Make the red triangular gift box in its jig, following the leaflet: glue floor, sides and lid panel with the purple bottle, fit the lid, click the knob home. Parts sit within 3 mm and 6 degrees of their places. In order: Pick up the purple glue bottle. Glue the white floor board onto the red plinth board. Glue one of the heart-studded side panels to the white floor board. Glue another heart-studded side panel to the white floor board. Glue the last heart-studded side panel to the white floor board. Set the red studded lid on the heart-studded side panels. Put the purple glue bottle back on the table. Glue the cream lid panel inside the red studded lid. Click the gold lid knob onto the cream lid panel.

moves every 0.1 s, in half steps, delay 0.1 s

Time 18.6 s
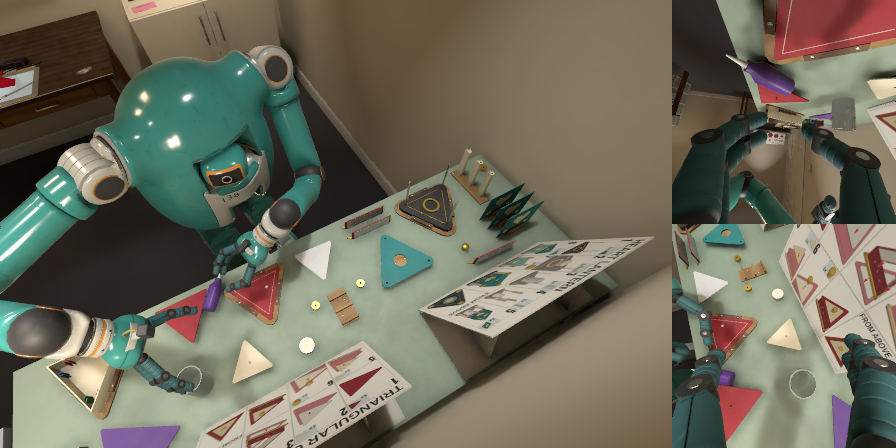C558 R421667289556582508514500401126t500425646i512574647m488574647e319641305 L422691336431558456558507419042t500531646i512472647m488471647e471699422

L468466496535462482500e503452426
L468482496537462481500e523436423
L468500496537462481500e525426424
L468514494537460483500e517424427
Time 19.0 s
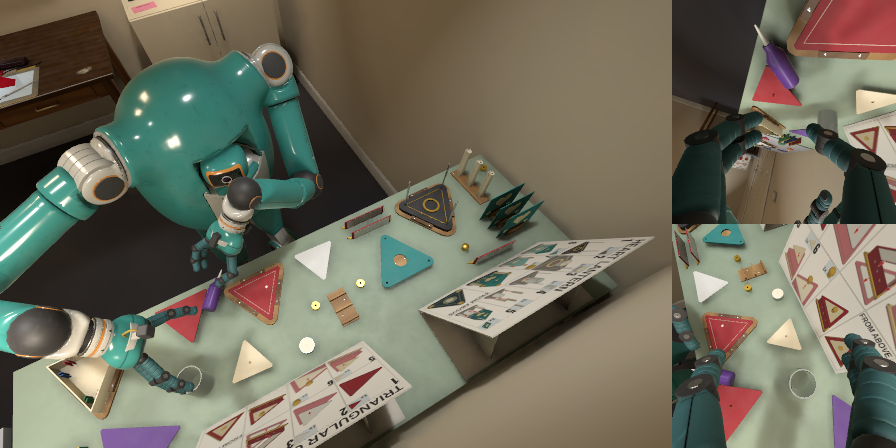C558 R420667289556582508514500401126t500425646i512574647m488574647e319641305 L416683335453577458579516441048t500533646i512469647m488468647e472689406

L468530494537462483500e504428436
L468546494535464482500e492438447
L472558496533468484500e487450459
L478564496527472488500e488460469
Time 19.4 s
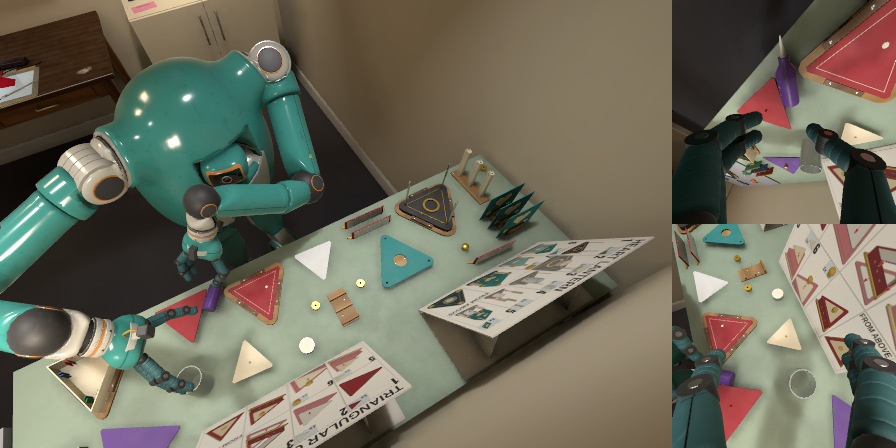C558 R420667289556582508514500401126t500425646i512574647m488574647e319641305 L410689334475592471594516470049t500533646i512469647m488468647e473674393

L486548497517482491500e493472479
L494522498506492496500e499488492
hold
hold
